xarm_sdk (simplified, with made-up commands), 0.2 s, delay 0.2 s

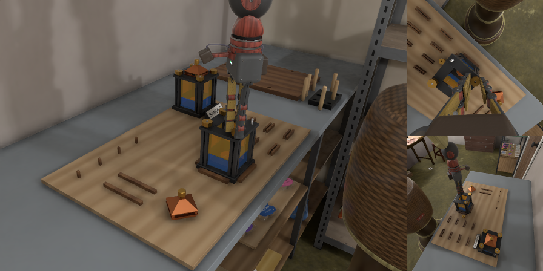R 389 277 159, 0 0 -100, -80 60 0, 23. Camera -21 871 546, 56 -66 -50, -74 -67 5
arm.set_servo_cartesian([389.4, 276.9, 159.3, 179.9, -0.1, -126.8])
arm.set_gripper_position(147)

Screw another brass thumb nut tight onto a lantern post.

arm.set_servo_cartesian([389.5, 276.9, 159.6, 179.9, -0.2, -129.3])
arm.set_gripper_position(212)
